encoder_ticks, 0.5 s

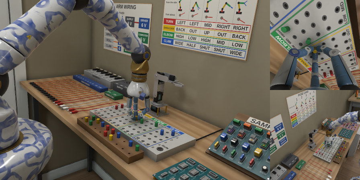R joints -6 42 -6 90 5 48 -122, 578 19 17, 0 0 -100, -50 87 0, 7, tips 0 -12 146, 10 6 146, -10 6 146. Torso joints 502. Base. Camera -33 -687 415, 62 73 -29, 78 -63 7
1977,2531,1979,3069,2110,2594,663,7,0,-12,146,10,6,146,-10,6,146,502,0,0,2048

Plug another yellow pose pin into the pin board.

1973,2523,1974,3069,2113,2602,661,22,0,-19,146,17,10,147,-17,10,147,502,0,0,2048
